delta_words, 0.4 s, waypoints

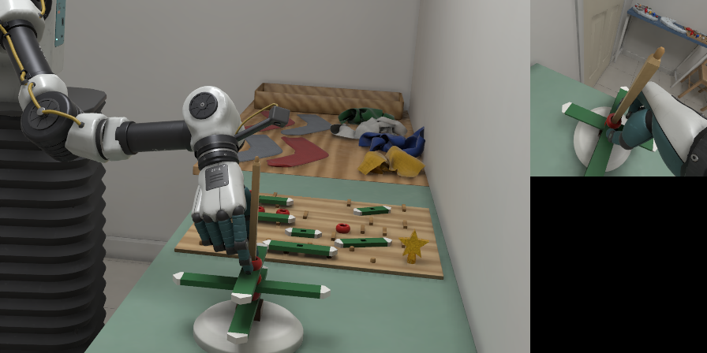R -2 392 975, 34 94 -4, -12 0 -99, 23, tips 15 20 124, 15 74 126, 6 43 73, -10 40 62, -21 39 58. Base. Camera 513, 1 27 96, 100 -5 0

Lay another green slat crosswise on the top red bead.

R left 4 up 9t500500500i500500500m500500501r500500503l500500502 B500500500
